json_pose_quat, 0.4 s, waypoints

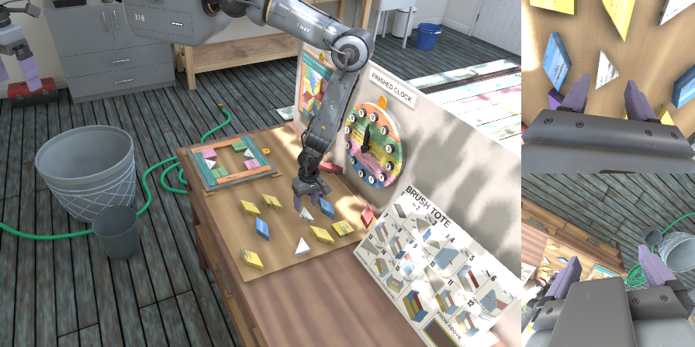R 529 -77 635, 0 0 -100, 0 -100 0, 94. L 74 497 78, 0 0 -100, 74 -67 0, 56. Base. Camera 1057 757 1034, -71 -31 -63, -41 91 1
{"right": {"position": [0.529, -0.077, 0.635], "rotation": [0.000, -1.000, 0.000, 0.000], "gripper": 0.094}, "left": {"position": [0.074, 0.497, 0.078], "rotation": [0.001, 0.914, 0.406, -0.001], "gripper": 0.056}, "base": [0.000, 0.000, 0.000]}

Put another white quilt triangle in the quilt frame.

{"left": {"position": [0.074, 0.498, 0.037]}}
